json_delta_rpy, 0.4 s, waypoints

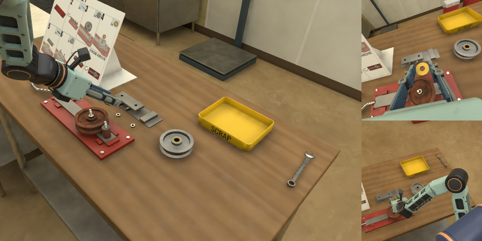R 516 237 113, 73 1 -68, 0 -100 -2, 40. Base. Camera 129 -385 619, 58 51 -63, 69 -72 6

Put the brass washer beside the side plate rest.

{"arm": {"position": {"x": 79.7, "y": -40.0, "z": -8.0}, "rotation": {"roll": 0.1, "pitch": -0.3, "yaw": 0.2}, "grip": 0.23}, "base": {"forward": -0.1, "left": 0.0, "turn_left": 0.0}}
